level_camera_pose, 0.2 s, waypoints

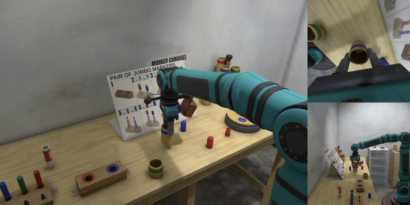R 60 584 826, 0 100 0, -23 0 97, 53. Camera 1483, 0 49 87, 100 0 0
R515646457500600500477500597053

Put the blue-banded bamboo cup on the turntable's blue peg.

R543638467500600500476500597043
